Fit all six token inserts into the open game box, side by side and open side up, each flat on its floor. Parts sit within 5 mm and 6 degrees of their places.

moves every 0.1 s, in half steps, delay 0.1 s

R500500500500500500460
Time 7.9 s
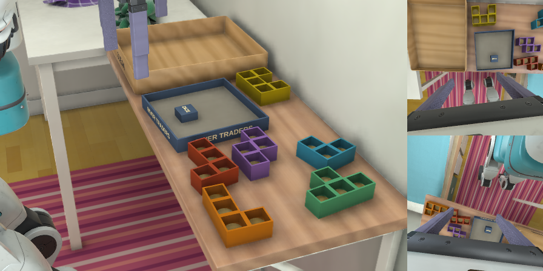C532 R466603473500600500450500587128e457527399 L470601542500600500550500413128e414550590

R500494490500508498460 L492502504
R501486476498518494460 L480502509
R504474448498538488460 L459504520
R509460418499564478460 L435508532
R514454403501580472460 L421510539
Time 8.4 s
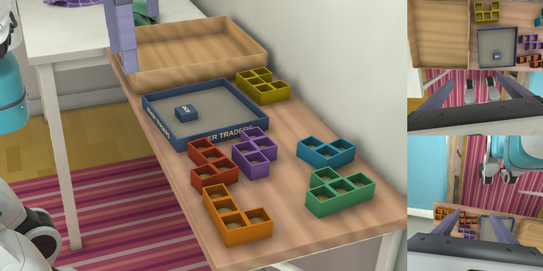C532 R467599464507600499471503596088e453528393 L464602546500600500550500413128e411550594

R518458403505584470460 L417510541
R527468411511584470463 L419510541
R533478421515584469500 L421510539e434504547
R536492435519580473500 L437508530
R536504451521570477500 L463504519
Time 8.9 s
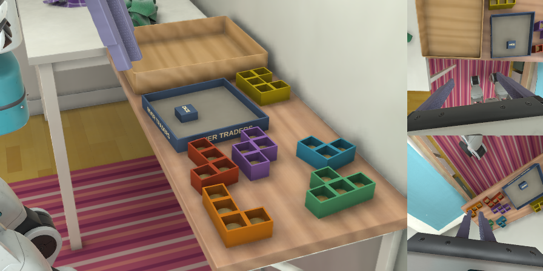C532 R474590441531595494547490588021e441546375 L442605556501600500550499413128e394553610

R541512462521562479500e497556482 L480502511
R541518472523558481500e455516482 L490502504
R537526479525556485500e415480479
R545544484534562489500e411468487
R558564488540572493500
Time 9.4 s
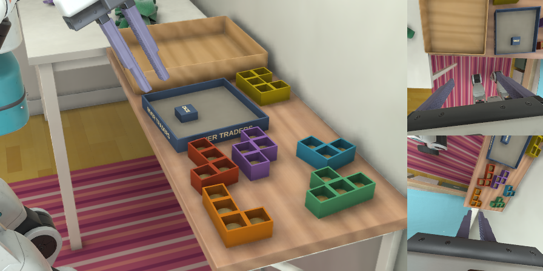C532 R486597432544590495585461536021e429555368 L438605558500600500550500413128e389554613

R560582494542578502500
R558596500541578514500
R552608502533578525500
R546614502527580533500
R544612500521580535500
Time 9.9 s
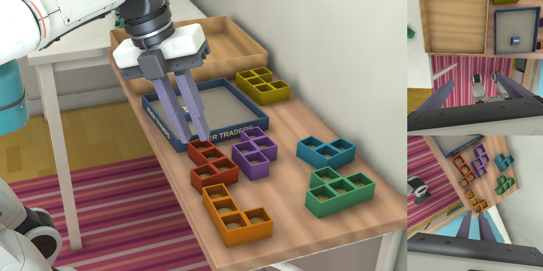C532 R499620432529596498589472464021e436556369 L438605558500600500550500413128e389554613

R542606496517582533500
R540594491511582528500
R535578485507578524500
R527552485503558514500
R518528489500536504500
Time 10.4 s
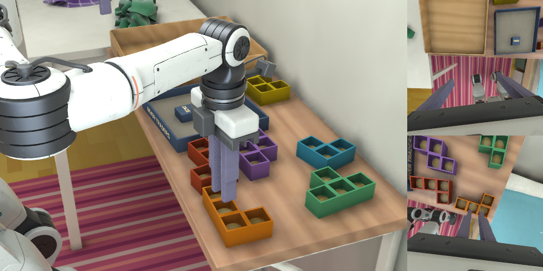C532 R511646429500600500540500408021e457575376 L438605558500600500550500413128e389554613

R508512494500518500500
hold
hold
hold
R500508500
R500520498
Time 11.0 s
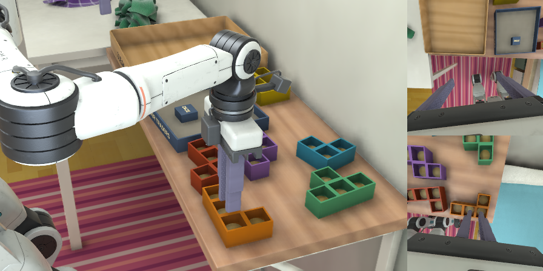C532 R512648428500600500532500405021e457576376 L438605558500600500550500413128e389554613

R500530498
R502532500
R500528500
R500520500
R500510500
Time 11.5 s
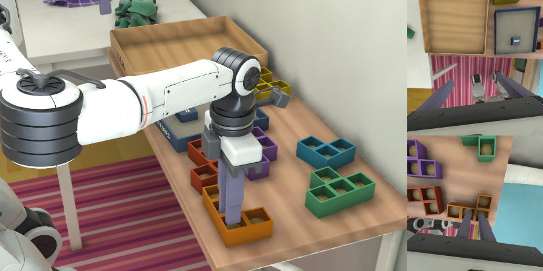C532 R512654428500600500533500405021e458577377 L438605558500600500550500413128e389554613

hold
hold
R500500500498500500479
hold
hold
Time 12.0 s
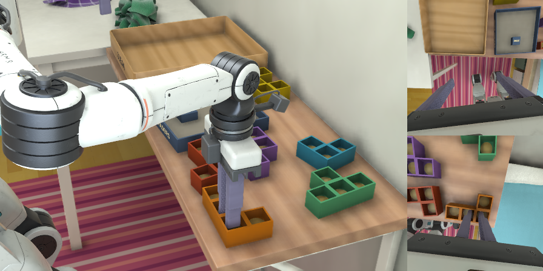C532 R512656428500600500533500405019e458577377 L438605558500600500550500413128e389554613

R500500500
hold
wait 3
R500486500
R500468502
R503450514500492498500
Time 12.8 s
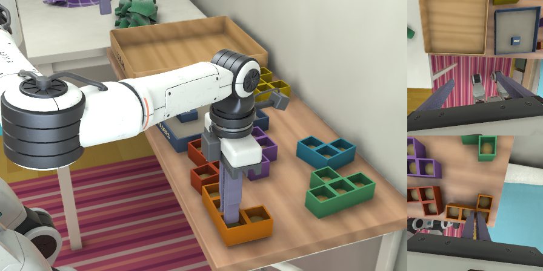C532 R512654428500600499533500405007e458577377 L438605558500600500550500413128e389554613

R505442534502480500500
R508458566500464500500
R513480592500448500500e560574558
R514494606500440500500e567570576
R516498607500438500500
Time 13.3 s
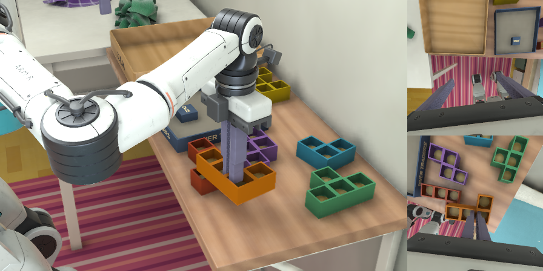C532 R514644444500600500561500421007e466587384 L438605558500600500550500413128e389553613

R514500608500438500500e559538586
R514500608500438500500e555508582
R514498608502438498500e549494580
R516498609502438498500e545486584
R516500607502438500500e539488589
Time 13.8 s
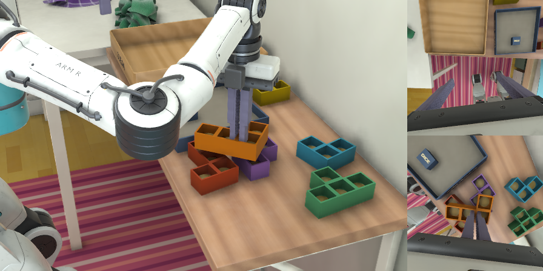C532 R518644474500600499595500469007e482595408 L438605558500600500550500413128e389553613

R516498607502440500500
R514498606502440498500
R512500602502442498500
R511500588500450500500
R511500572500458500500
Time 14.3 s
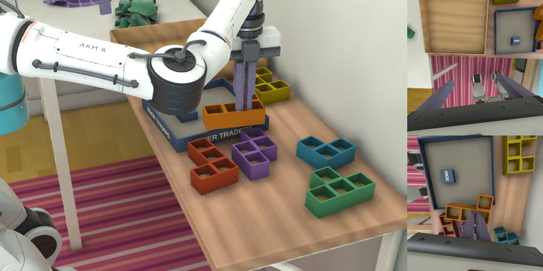C532 R522644502500600500597500525007e491593434 L438605558500600500550500413128e389554613

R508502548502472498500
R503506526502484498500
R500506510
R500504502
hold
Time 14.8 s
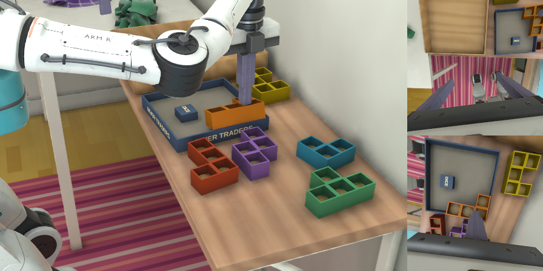C532 R524645512501600500590499543000e491591445 L438605558500600500550500413128e389554613

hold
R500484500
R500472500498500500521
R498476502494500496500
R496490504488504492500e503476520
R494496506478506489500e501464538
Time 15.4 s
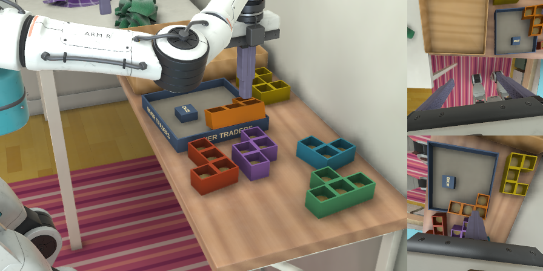C532 R523641512502600498591499542000e492589446 L438605558500600500550500413128e389554613

R494498506469508485500e498456558
R494500504473508487500
R496502502484504491500
R498502500492502496500e497492514
hold
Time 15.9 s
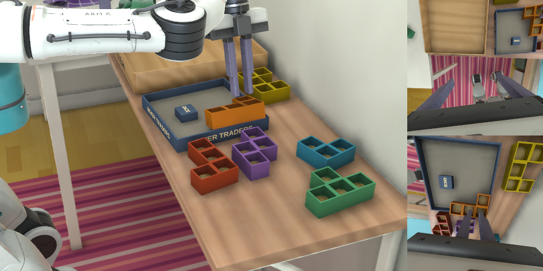C532 R522640513512596476593498537021e491582458 L438605558500600500550500413128e389554613

R500500500
hold
R502502500
R502510498
R504520494e502500494
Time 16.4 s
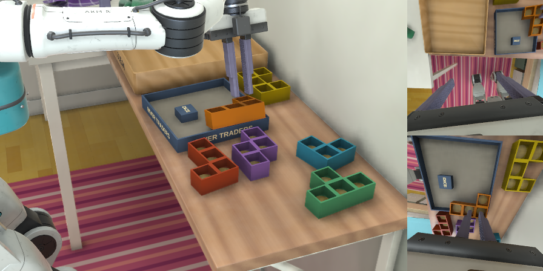C532 R522641513512596475593498537021e491581458 L438605558500600500550500413128e389553613

R504528492e502498490
R504532492e502500490
R502528492
R502520494
hold
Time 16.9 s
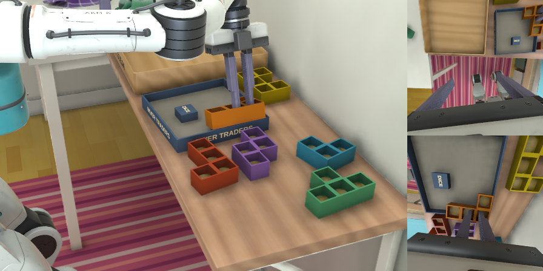C532 R523648511512596475593498537021e491581456 L438605558500600500550500413128e389554613

hold
R500500500500500500479
hold
hold
hold
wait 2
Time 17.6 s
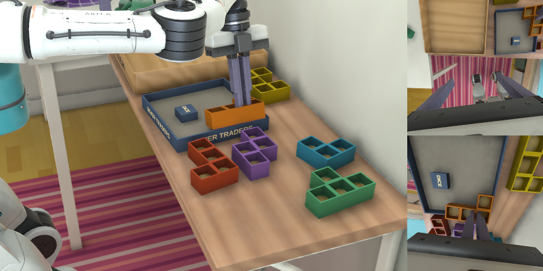C532 R523649511512596475593498537007e491582456 L438605558500600500550500413128e389553613

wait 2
R500486500
R500470500
R502458502
R500456500500500502500
R500470500508498504500
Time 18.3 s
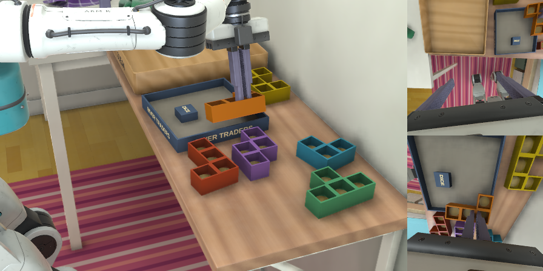C532 R523644511512596475593498537007e491580456 L438605558500600500550500413128e389554613

R504484502516496507500
R504494502527494513500
R504504502531492517500
R502522502525494513500
R500538502514496507500
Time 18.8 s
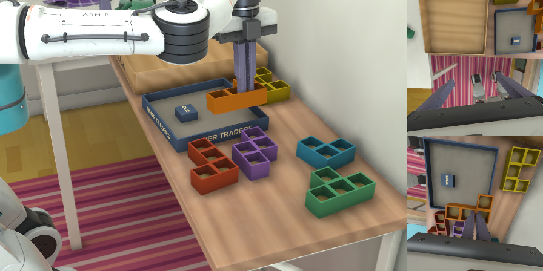C532 R524640511503600494591499541007e493579446 L438605558500600500550500413128e389554613

R500528502
hold
hold
hold
R500504500
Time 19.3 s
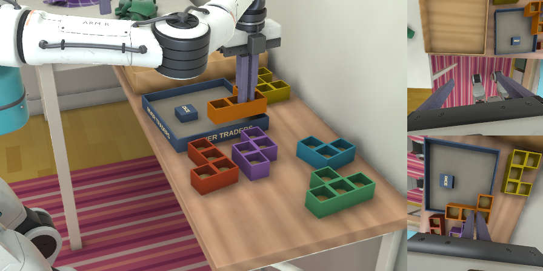C532 R524645511500600500591500542007e493583443 L438605558500600500550500413128e389554613

R500510500
R498518500
R498524500
R500526500
R502522500
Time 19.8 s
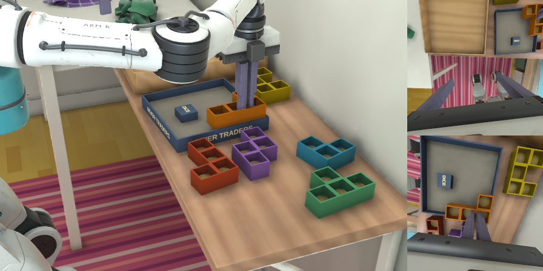C532 R524650511500600500591500542007e492585443 L438605558500600500550500413128e389553613

R500516500
R500512498500500500514
hold
hold
R500502500500500500500
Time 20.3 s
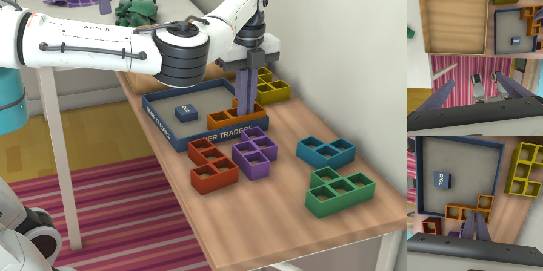C532 R524653511500600500591500542015e492586443 L438605558500600500550500413128e389553613

hold
hold
R500484500
R500470498
R501466484
R503472466
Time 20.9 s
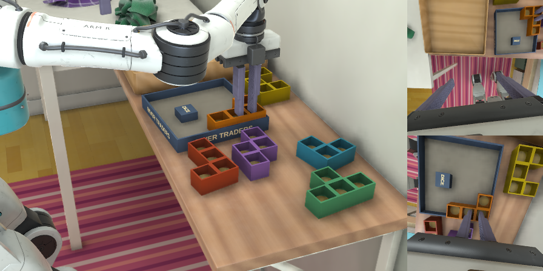C532 R524650511500600500591500542021e492585443 L438605558500600500550500413128e389553613

R508484434500502500500
R511496408
R510502398500502502500
R508500404
R505504428
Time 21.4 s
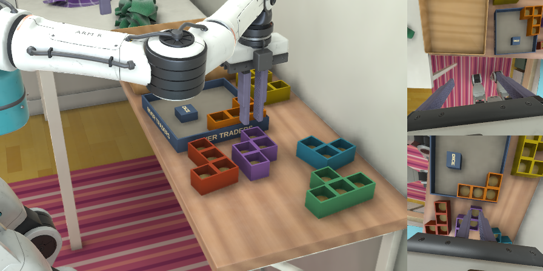C532 R526646492500600500591500541021e491584425 L438605558500600500550500413128e389554613

R504510458
R503508482
R502502494
hold
hold
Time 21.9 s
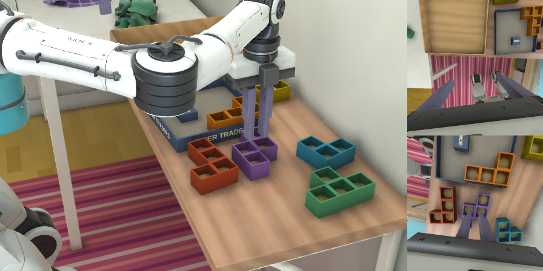C532 R527648481500600500591500541021e488584416 L438605558500600500550500413128e389554613

R500510500500502500500
R500520500
R500528500
R500532500
R500528500
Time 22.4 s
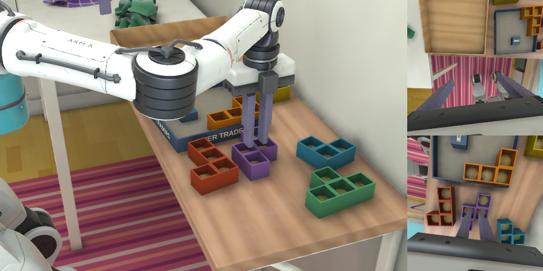C532 R527652481500600500591500540021e488585417 L438605558500600500550500413128e389553613

R500520500
R498512500
hold
hold
R502498500500500500479
hold
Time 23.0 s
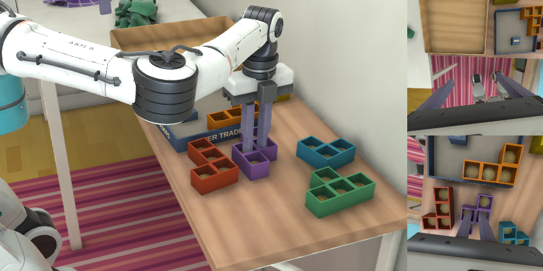C532 R527656481500600500591500540021e488587417 L438605558500600500550500413128e389553613

hold
hold
hold
hold
hold
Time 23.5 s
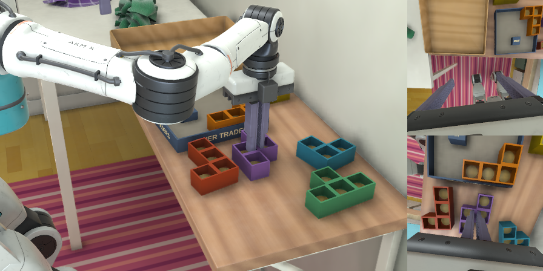C532 R527656481500600500591500540007e488587417 L438605558500600500550500413128e389553613

hold
R500486500
R500468500
R500442500
R498426504
R497440516
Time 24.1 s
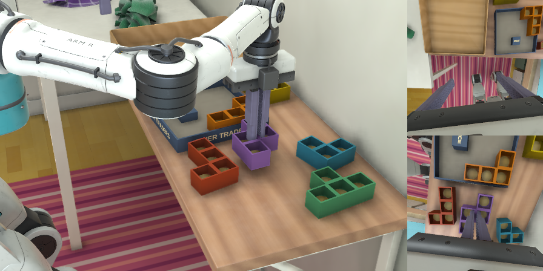C532 R527647481500600500591500540007e488585416 L438605558500600500550500413128e389554613

R491468534
R484488567
R478496595500498500500
R474500607
R472500609
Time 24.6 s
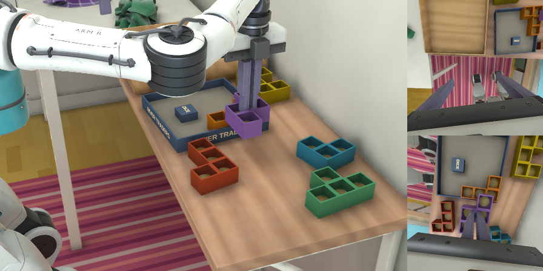C532 R523641498499600500591501541007e491582428 L438605558500600500550500413128e389553613

R474500609
R476498605502498498500
R477498591
R481498573
R488502548
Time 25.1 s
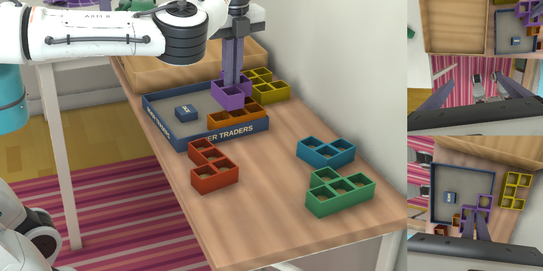C532 R516641527500600500591500542007e491581456 L438605558500600500550500413128e389553613

R493506526
R498506510
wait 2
R500498500
hold
R500502500500500502500
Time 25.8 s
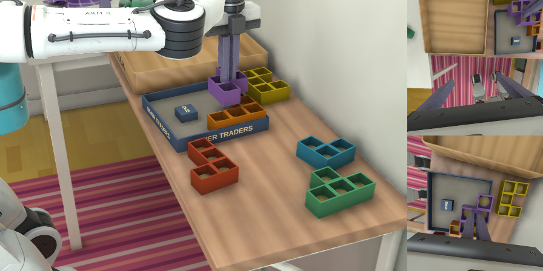C532 R515642530500600500591500542007e491582459 L438605558500600500550500413128e389553613

R500508500
R500516500
R498522500
R498526500
R500526500
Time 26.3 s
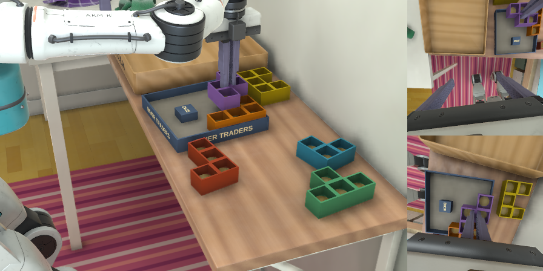C532 R515646530499600500591501542007e490583460 L438605558500600500550500413128e389554613

R500526500
R500524500
R500516500
R500512500500498500514
hold
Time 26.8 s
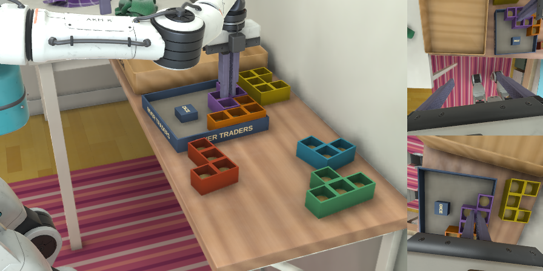C532 R515652530499600500591501542007e490586459 L438605558500600500550500413128e389554613

hold
hold
hold
hold
R500484500
R502470498500502500500
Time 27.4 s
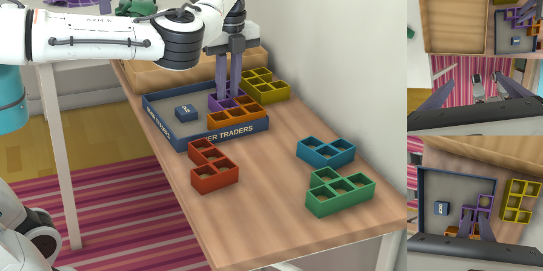C532 R515653530499600500590501543021e490587460 L438605558500600500550500413128e389554613

R508468488500508500500
R515476469500516500500
R532486443502532500500
R547496418504546502500
R553500406504552502500
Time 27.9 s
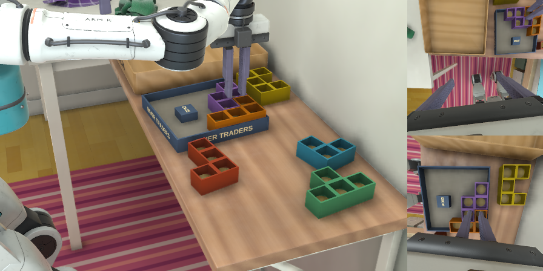C532 R520646521500600502597500525021e492584453 L438605558500600500550500413128e389554613

R552500404504552500500
R552500404504552500500
R554500404504552500500
R554500404504554500500
R554500404502554498500
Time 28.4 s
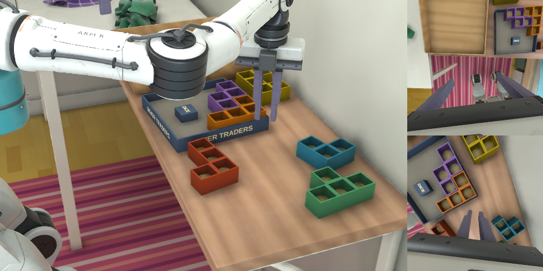C532 R536646492501600507595501470021e491585427 L438605558500600500550500413128e389554613

R556500404502552498500
R556500404504552498500
R554502402502554498500
R554502402502552496500
R553500408502550496500
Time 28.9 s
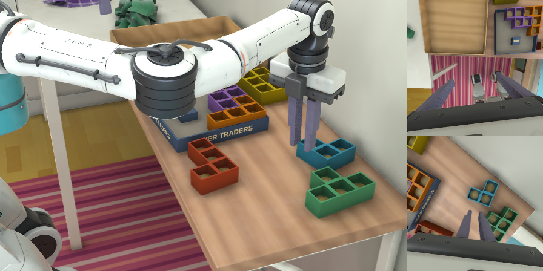C532 R550646468506600507572501431021e488584416 L438605558500600500550500413128e389554613

R549500416502546496500
R536504439500534498500
R521510461500520498500
R509508484500508498500
hold
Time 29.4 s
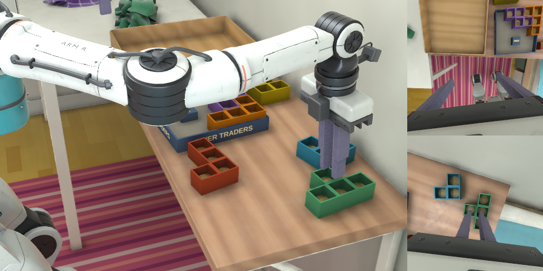C532 R560648450510599506546501411021e486584412 L438605558500600500550500413128e389554613

hold
hold
hold
R502508502
R502518502498500500500
R502530502
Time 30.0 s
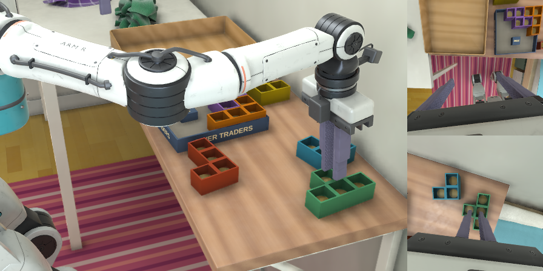C532 R560648450511599506547500411021e486584412 L438605558500600500550500413128e389553613

R504534502
R504528500
R502520500
hold
R500502502
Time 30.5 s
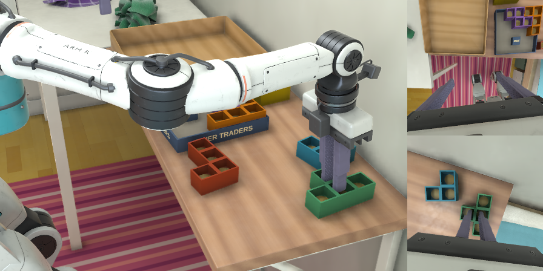C532 R561656450511599505546500411021e487587413 L438605558500600500550500413128e389553613

R500500502500500500479
hold
hold
hold
hold
hold
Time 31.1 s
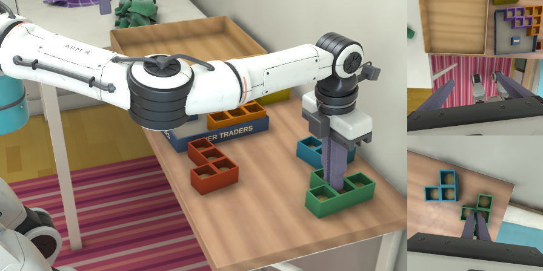C532 R561656451510599505546500411007e487587414 L438605558500600500550500413128e389554613

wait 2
R500484500
R498466502
R492440512502488498500
R483426529500472500500
R466440555500448500500
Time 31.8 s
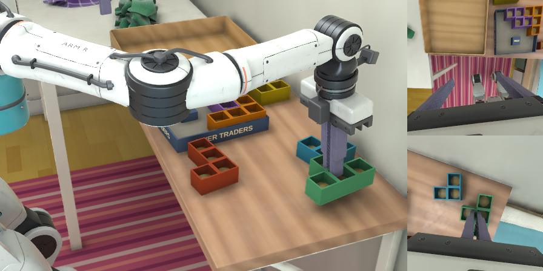C532 R560647453511599506552500415007e487585412 L438605558500600500550500413128e389554613

R451468582500426500500
R443490592500414500500
R441496594500410502500e509496526
R441500594500410502500
R441498594500412500500
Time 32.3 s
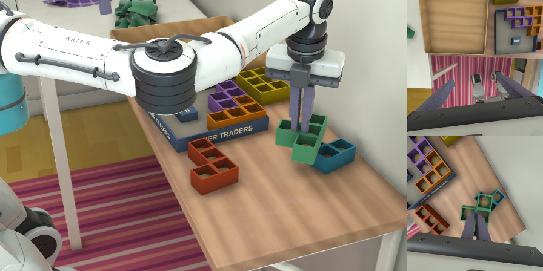C532 R546641475504599511596500473007e488582416 L438605558500600500550500413128e389554613

R441500592500412500500
R441498590500410500500
R441498592500410500500
R441498592500412500500
R443500590502412500500
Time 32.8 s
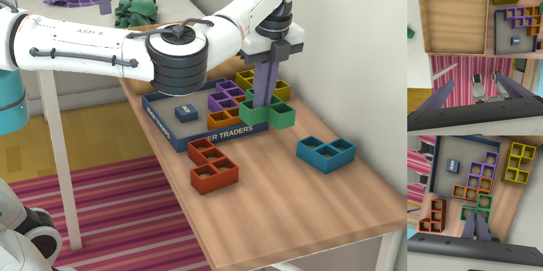C532 R529641501494599510584500555007e492583431 L438605558500600500550500413128e389554613

R443500588502412500500
R443500588500410500500
R443498590500410500500
R443498588500412500500
R447498584502416500500
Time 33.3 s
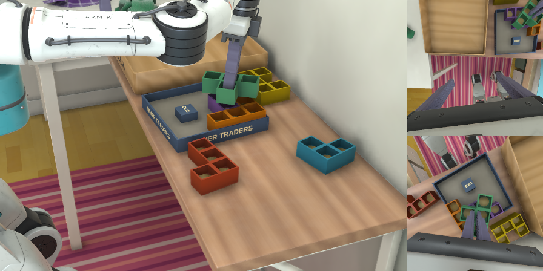C532 R514641526488599502514500599007e492582454 L438605558500600500550500413128e389554613

R455498574502428500500
R464498559502442498500
R477504539502460498500
R489508520500478500500
R494506508500490500500
